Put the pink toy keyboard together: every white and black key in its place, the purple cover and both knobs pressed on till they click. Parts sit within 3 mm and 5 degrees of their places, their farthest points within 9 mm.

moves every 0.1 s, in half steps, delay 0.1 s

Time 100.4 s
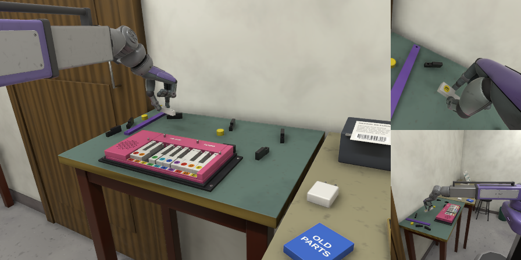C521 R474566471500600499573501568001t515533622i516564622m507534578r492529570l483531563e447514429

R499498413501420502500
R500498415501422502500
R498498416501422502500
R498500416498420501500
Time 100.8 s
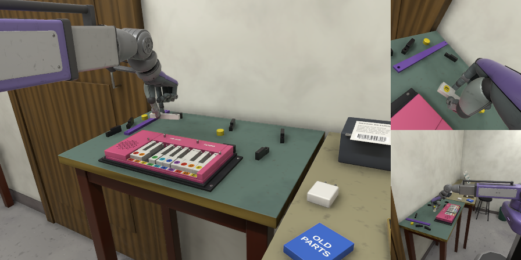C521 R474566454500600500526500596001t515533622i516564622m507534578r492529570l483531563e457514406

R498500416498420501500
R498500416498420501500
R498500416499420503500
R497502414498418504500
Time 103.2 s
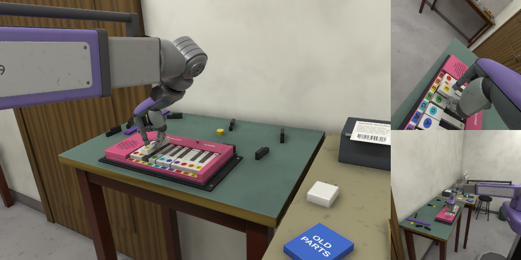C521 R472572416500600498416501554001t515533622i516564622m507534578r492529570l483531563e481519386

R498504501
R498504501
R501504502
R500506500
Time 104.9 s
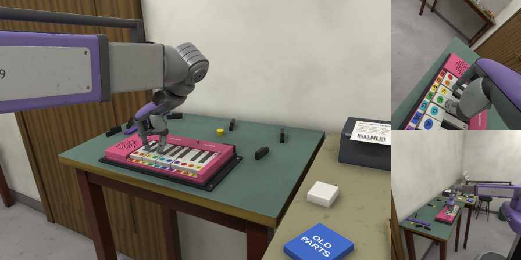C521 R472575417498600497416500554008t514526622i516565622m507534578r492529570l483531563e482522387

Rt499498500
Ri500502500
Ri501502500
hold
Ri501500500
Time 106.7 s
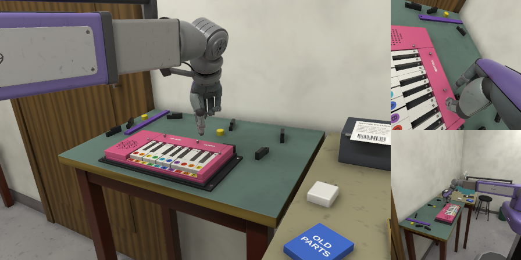C521 R504568423497599484501516599005t515531622i515565623m507536586r491531578l482532570e491512386

R567536512492560498500i500501500
R545530507493540497500
R521518503496520498500
R507508500
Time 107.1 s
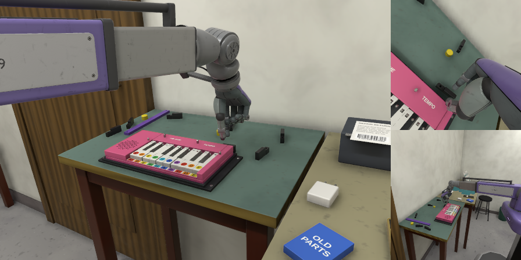C521 R518574426490597480541522588006t515530622i515565623m507537586r491531579l482532571e497516392

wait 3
Rt502501501i500501500
hold
Rt502502501i501501500
Rt501503500
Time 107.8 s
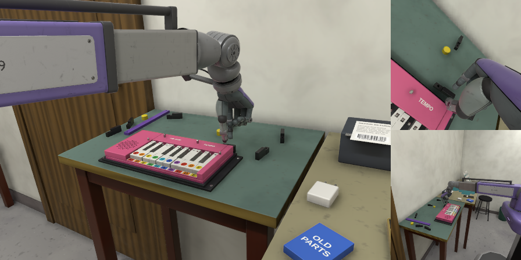C521 R519575426490597480544523587006t517531623i515566623m507537586r491531579l482532571e497517393

Rt501504500i501501500
Rt501504499
Rt501504499i501501500
Rt501504499i501501500
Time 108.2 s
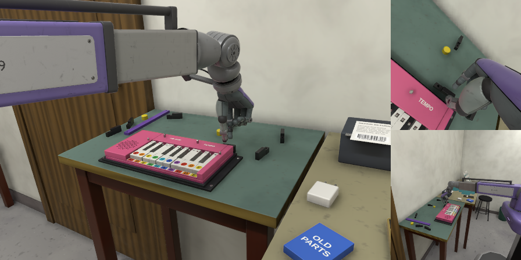C521 R519575426490597480544523587002t518535622i517567623m507537586r491531579l482532571e497517393

Ri501502500
hold
Ri501501500
Ri501499500
hold
R499506498t500499501i502500501
R499520498
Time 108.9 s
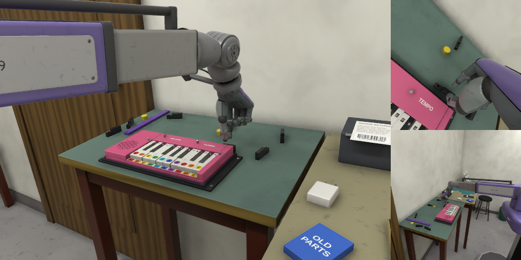C521 R519575426490597480544523587000t518538621i518568623m507537586r491531579l482532571e497517393

R500530500
R500528500i501503500
R499518498i501503500
R499506498
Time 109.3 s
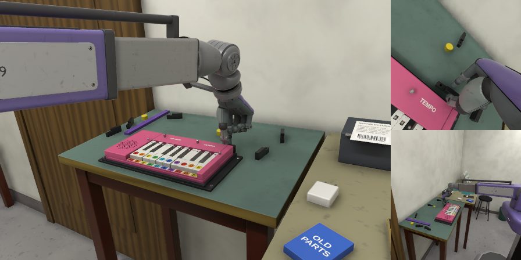C521 R519580426490597480544523587001t518537622i520569624m507537586r491531579l482532571e497522393

Ri501503500
Rt500498500
Rt500497500i500503500
Rt503497500
Rt505498501i501493500
Rt505507499i501493500
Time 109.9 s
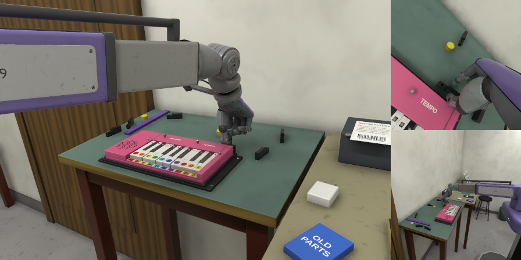C521 R519581426490597480544523587003t518538622i521574624m507537586r491531579l482532571e497522393

Rt505509498i501493499
Ri500493499
Rt499505499i499493499
Rt497503499
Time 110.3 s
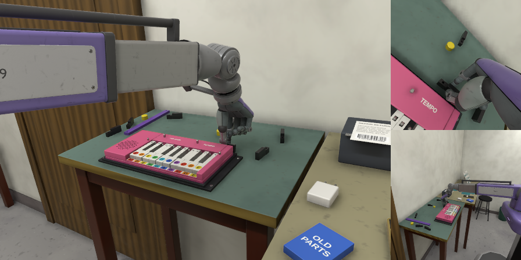C521 R519581426490597480544523587000t524544621i522567623m507537586r491531579l482532571e497522393

Ri499494499
Rt498504498
Rt500505498
Rt502505498
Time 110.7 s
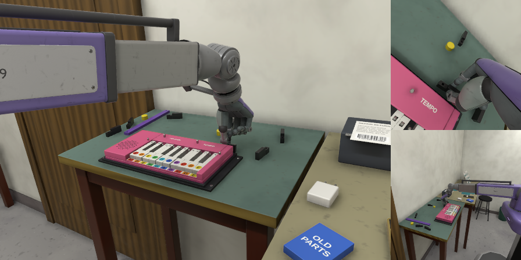C521 R519581426490597480544523587000t521544621i522565623m507537586r491531579l482532571e497522393

Rt503504498
hold
hold
R499490498
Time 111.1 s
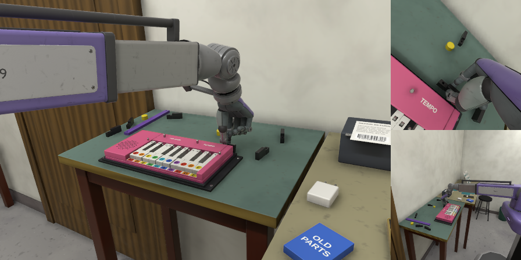C521 R519581426490597480544523587000t523544621i522565623m507537586r491531579l482532571e497522393

R499478498500502500500
R497454495502510499500
R492436488502520499500
R484438479503540498500
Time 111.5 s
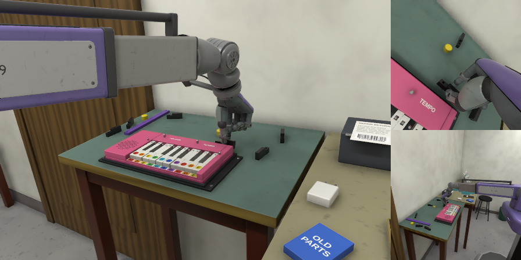C521 R519577426490598480546522586000t524544621i522565623m507537586r491531579l482532571e497519392

R476452473504560495500
R472472468503570493500
R470488467503574493500
R469498465503578493500
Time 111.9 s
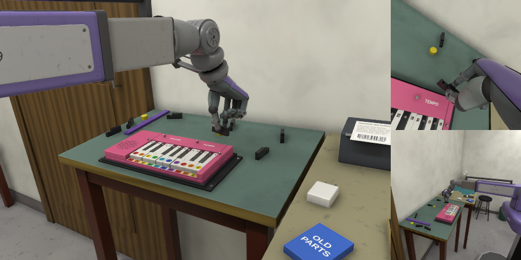C521 R514567422486598487575519564000t524544621i522565623m507537586r491531579l482532571e486511389

R469500465502578492500
R469500465500576493500
R470500467497576492500
R470500467497576492500
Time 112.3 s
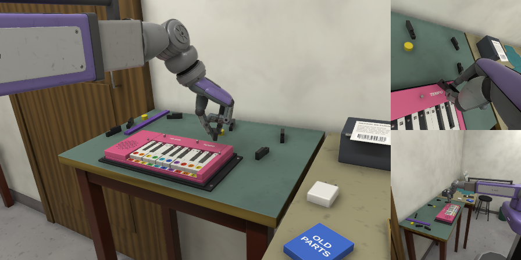C521 R508567415487599497598513516000t524544621i522565623m507537586r491531579l482532571e473511388

R470504467497578492500
R471512469496572493500
R474522474495564496500
R484522482496544498500
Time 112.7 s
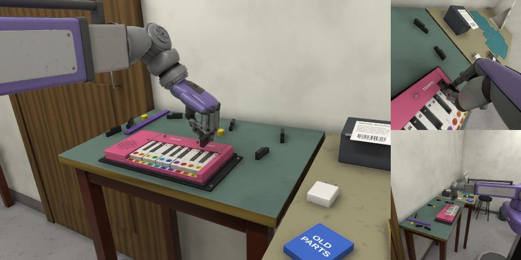C521 R502568409492600502593508464000t524544621i522565623m507537586r491531579l482532571e465513393

R491518489497524499500
R495510496498510501500
R498504497
R499500498498500501500
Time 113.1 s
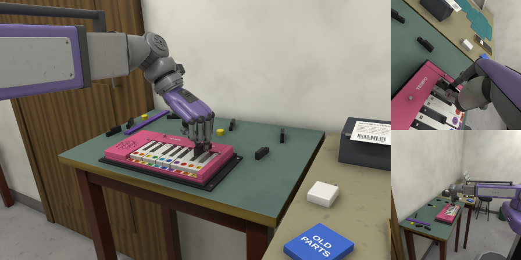C521 R500571406494600502583506445000t524544621i522565623m507537586r491531579l482532571e464517396

hold
hold
R506504494500488500500
R510508489497480499500
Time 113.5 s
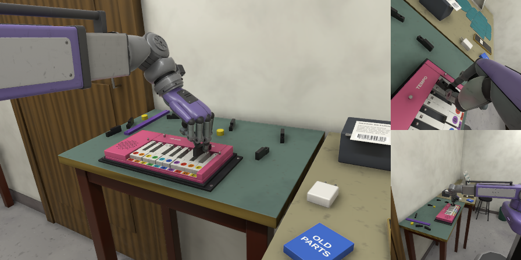C521 R500571406494600501583506445000t524544621i522565623m507537586r491531579l482532571e464517396

R510510489497484499500
R505508497
R502506499
R501506497
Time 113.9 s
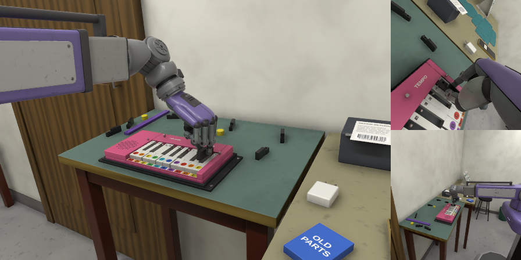C521 R501573405494600499588505453000t524544621i522565623m507537586r491531579l482532571e465518394

R501506497
R500506500
hold
R500504500
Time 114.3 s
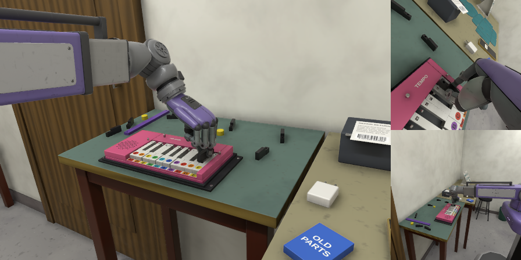C521 R501575405494600499588505453000t524544620i522566623m507537586r491531579l482532571e465519394

hold
hold
R500496500488494508500
R501490502479490511500
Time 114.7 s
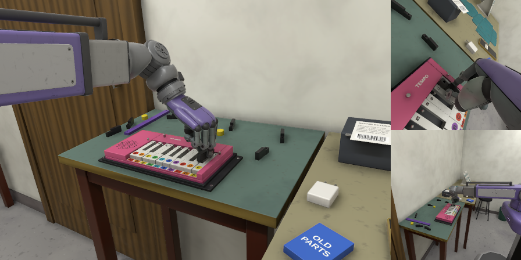C521 R501575405494600499588505453000t524544620i522566623m507537586r491531579l482532571e465520394

R502492503482492509500
R501498502
R501504497
R500504496
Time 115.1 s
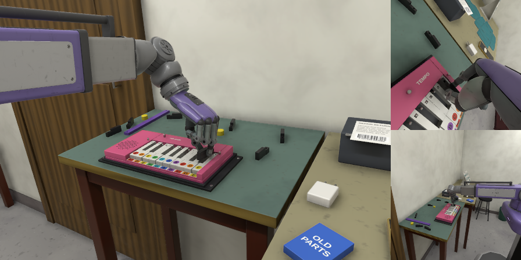C521 R501574405489599488590505457000t524544620i522566623m507537586r491531579l482532571e467519398

R501504497
R500504500
R500504500
hold
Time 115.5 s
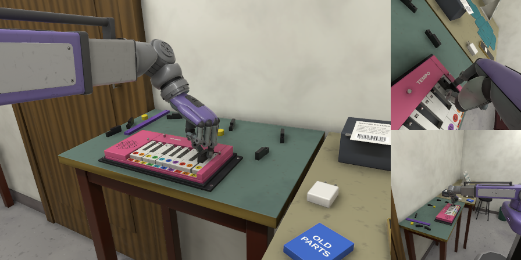C521 R501575405489599488590505457000t524544620i522566623m507537586r491531579l482532571e467520398

Rt499504498
Rt498504498
Rt497504498
Rt496490502i500502500
Rt497489502i500503500
Rt498488502
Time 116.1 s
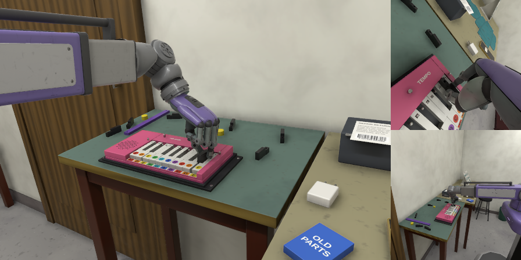C521 R501575405489599488590505457000t523543620i521566623m507537586r491531579l482532571e467520398

Rt500490502i500504501
Rt501496501i500498500
Rt502500500i500497500
hold
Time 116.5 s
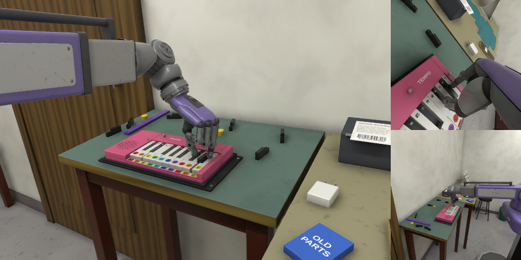C521 R501575405489599488590505457007t521530623i521567623m507537586r491531579l482532571e467520398

Ri501498500
Ri501500500
Rt500501500i501503500
Ri500503500
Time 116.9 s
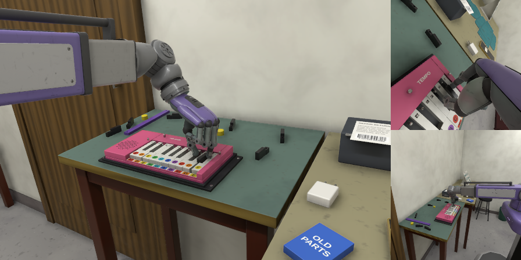C521 R501575405489599488590505457005t523531623i522565623m507537586r491531579l482532571e467520398

Ri499503500
Ri499503500
Ri498503500
Ri499499500
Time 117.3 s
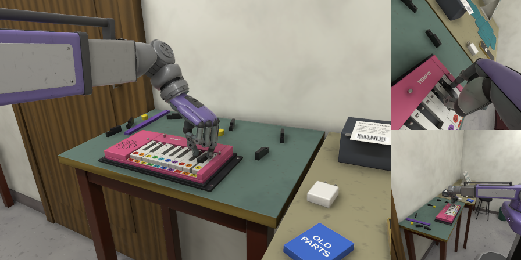C521 R501575405489599488590505457005t523532623i521567623m507537586r491531579l482532571e467520398

Ri500497500
R503496501i501497500
R511488502502502499500i501497500
R529476508503506498500i501500500
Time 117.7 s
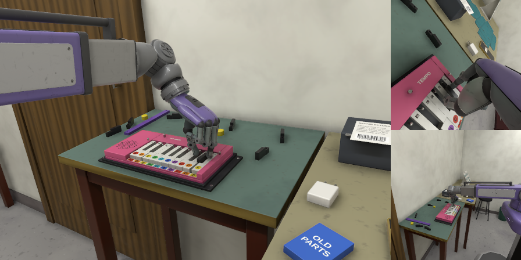C521 R502575405489599488590505457004t523532623i521565623m507537586r491531579l482532571e467520398

R558464517506512494500t499501500i501503500
R585464526507518493500t498501500i500503500
R609480533510522489500i499503500
R615506536509524487500i499503500
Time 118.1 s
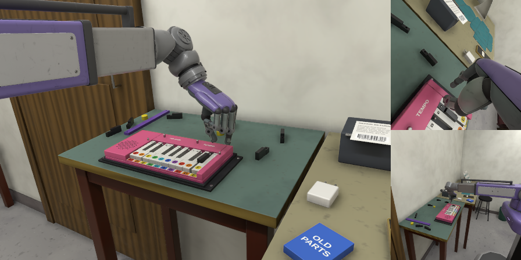C521 R515569410492599494586504448004t521533623i522567623m507537586r491531579l482532571e476516403

R606526532509522487500
R585534526507518488500i500501500
R553528516505510492500
R525516506502504496500
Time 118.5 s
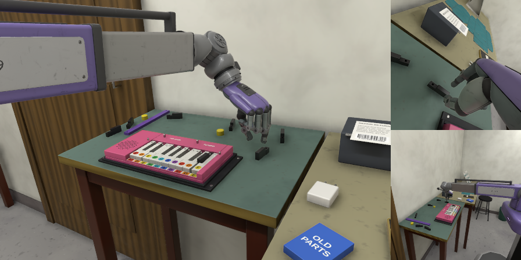C521 R535574417499600499578501437005t521533623i521569623m507537586r491531579l482532571e495520411

R507506500
hold
hold
hold
R496514498
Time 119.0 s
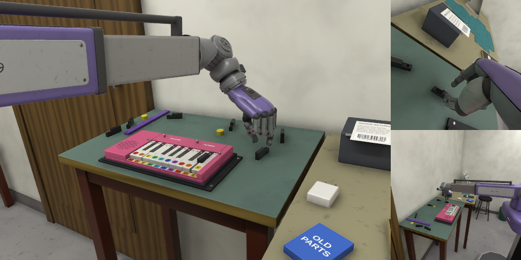C521 R537575417499600500577500436005t521533623i521569623m507537586r491531579l482532571e497522413

R495528496501498497500
R498530497
R499522498
R499512498
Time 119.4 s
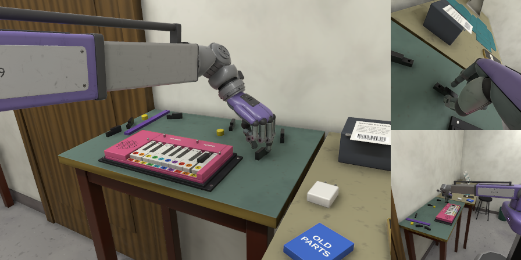C521 R536580417501600500578499437005t521533623i521569623m507537586r491531579l482532571e496526412

hold
hold
hold
Rt500508499i501497500
Ri501493499
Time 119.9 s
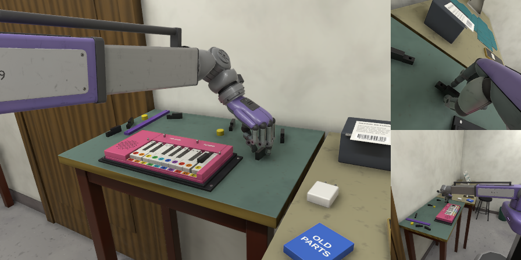C521 R536581417501600500578499437005t521533623i521569623m507537586r491531579l482532571e496527412

hold
Ri500493499
Ri500493499
Rt499504499
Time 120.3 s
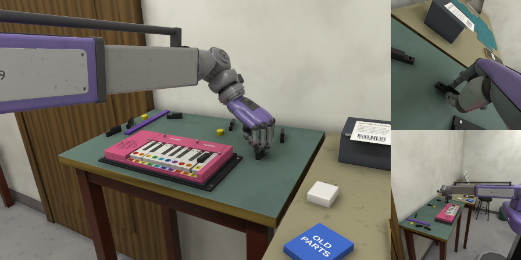C521 R536581417501600500578499437000t521539622i522563623m507537586r491531579l482532571e496527412

Rt499506497i499494498
Rt500508497
Rt502508497
Rt502510497
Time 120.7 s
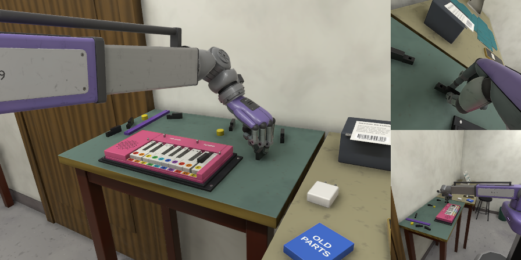C521 R536581417501600500578499437000t520540622i522562622m507537586r491531579l482532571e496527412

Rt502511497
hold
hold
R499490498
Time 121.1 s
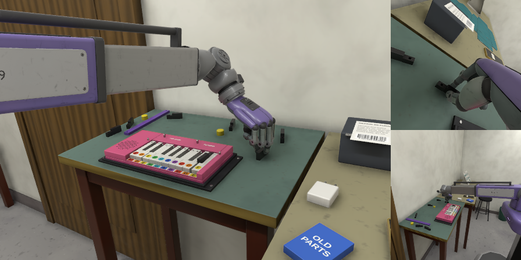C521 R536581417501600500578499437000t521543622i522564622m507537586r491531579l482532571e496527412

R497478499
R485456495
R467438493501498502500
R434434485501496502500
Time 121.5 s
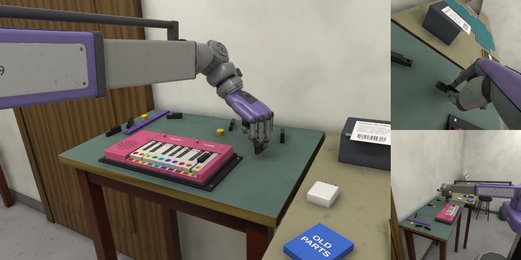C521 R534576417501600500578500437000t521543622i522564623m507537586r491531579l482532571e495524412

R402444480498494501500
R380466475498492501500
R374490473497494502500
R380512475498494504500
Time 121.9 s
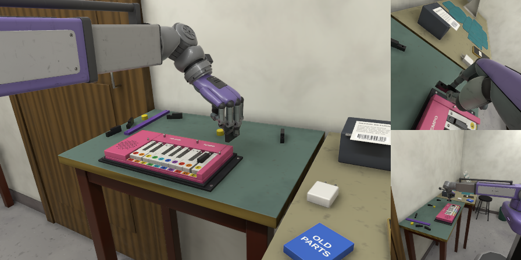C521 R514566413500600500581500441000t521543622i522564623m507537586r491531579l482532571e479514406

R396524478499494503500
R427524485
R460518492
R485510498
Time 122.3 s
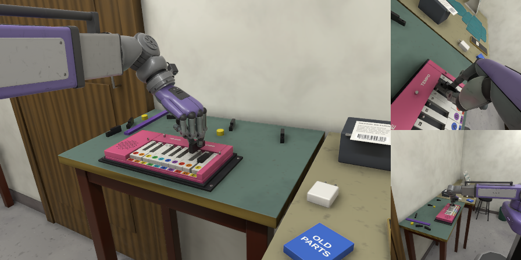C521 R496570409499600499582500443000t521543622i522564623m507537586r491531579l482532571e460517400

hold
hold
hold
R508502495498500508500
R515506493497500514500
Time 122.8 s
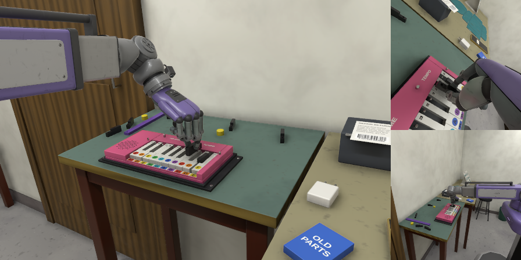C521 R495571409499600499582500443000t521543622i522564623m507537586r491531579l482532571e458518400

R513508494498500511500
R508508497499500506500
R503506498
R501504497
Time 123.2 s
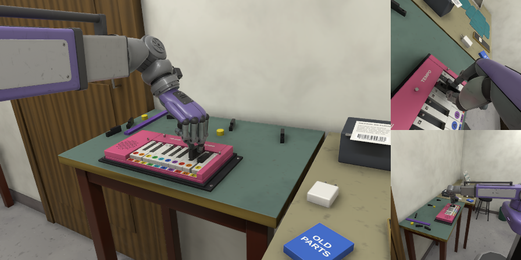C521 R497573408492600497582505443000t521543622i522564623m507537586r491531579l482532571e463518400

R501502497
hold
hold
hold
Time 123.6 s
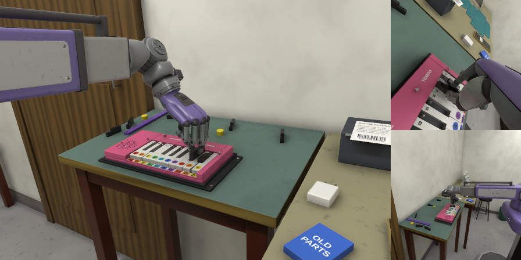C521 R497574408492600497582505443000t521543622i522564623m507537586r491531579l482532571e464519400

Rt504493500i500503500
Rt506494499
Rt507495499
Rt501494500i500502500
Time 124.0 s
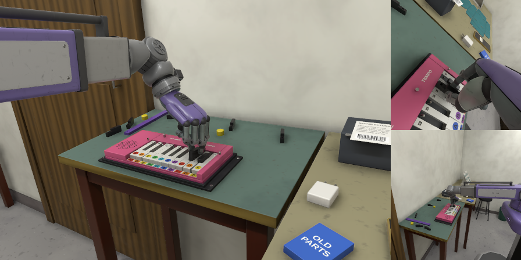C521 R497574408492600497582505443000t524539622i522566622m507537586r491531579l482532571e463519400

Rt496496501i499498500
Rt494497501
hold
Ri500497500
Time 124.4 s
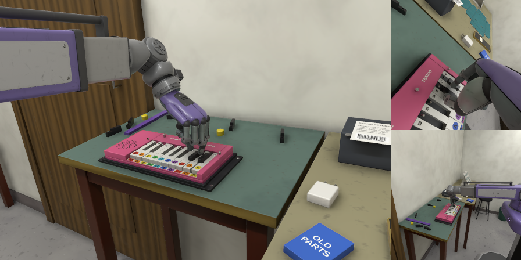C521 R497574408492600497582505443002t523534622i521565623m507537586r491531579l482532571e463519400

Rt499499500i500498500
Ri500499500
Ri500502500
hold
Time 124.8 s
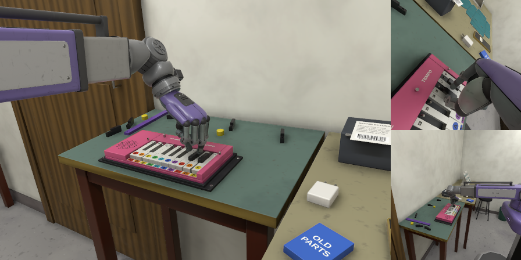C521 R497574408492600497582505443002t521533622i521563623m507537586r491531579l482532571e463519400

hold
R508490505i500499500
R521480510502498499500i500498500
R549472525501494497500
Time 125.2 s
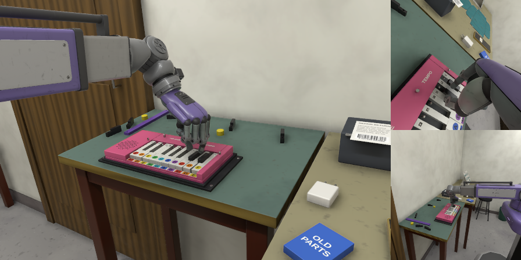C521 R498573409492600497582505443003t521533622i521564623m507537586r491531579l482532571e464518401

R578468541501490497500i500501500
R603478553502488496500
R613490558504486495500
R617498561503486493500i500499500
